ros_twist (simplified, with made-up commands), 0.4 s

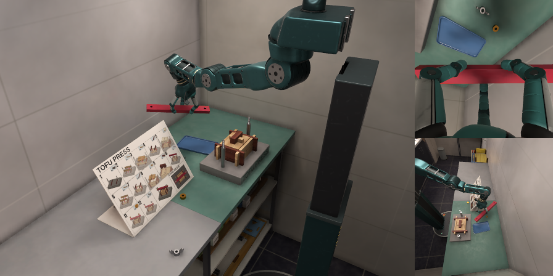R 625 -262 261, 29 -19 -94, 96 12 27, 60, tips 0 -45 153, 39 23 152, -22 13 156. Base. Camera -171 987 1001, 40 -75 -53, -89 -47 -1

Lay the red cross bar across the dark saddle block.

twist: {linear: {x: -0.122, y: -0.102, z: -0.050}, angular: {x: 0.00, y: 0.21, z: 0.67}}
gripper: {position: 0.046}
thumb: {thumb_x: 0.000, thumb_y: 0.000, thumb_z: 0.000}
index: {index_x: 0.000, index_y: 0.000, index_z: 0.000}
middle: {middle_x: 0.000, middle_y: 0.000, middle_z: 0.000}
cmd_vel: {linear: {x: 0.000, y: 0.000}, angular: {z: 0.000}}
